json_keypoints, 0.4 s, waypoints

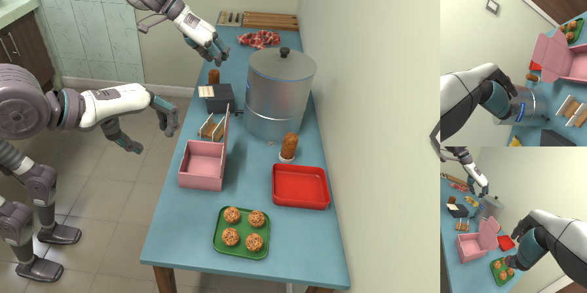R 739 -238 353, 29 24 -93, 71 59 37, 48, tips 21 24 153, 30 92 154, 6 93 154. L 814 203 311, 37 37 -85, -83 54 -13, 20, tips 21 -38 153, 30 -78 154, 6 -78 155. Base. Camera 915 -686 759, -6 73 -68, 99 11 4
{"right": {"points": [704.5, -266.9, 464.3, 714.6, -258.5, 340.3, 763.3, -218.2, 365.7], "thumb": [21.4, 24.0, 153.2], "index": [29.7, 92.4, 154.3], "middle": [5.9, 92.6, 154.2]}, "left": {"points": [769.6, 158.9, 413.6, 797.5, 213.7, 308.6, 830.9, 191.9, 313.8], "thumb": [21.3, -37.7, 153.1], "index": [29.7, -78.4, 154.5], "middle": [5.8, -78.3, 154.7]}, "base": [0.0, 0.0, 0.000]}

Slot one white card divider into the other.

{"right": {"points": [704.5, -266.9, 464.3, 714.7, -258.5, 340.3, 763.3, -218.3, 365.6], "thumb": [21.6, 24.1, 153.0], "middle": [6.0, 92.8, 154.0]}, "left": {"points": [788.2, 178.5, 419.2, 813.4, 218.4, 307.0, 849.3, 202.5, 316.7], "thumb": [21.7, -37.2, 153.4], "index": [29.6, -78.6, 154.6], "middle": [5.8, -78.2, 154.8]}}
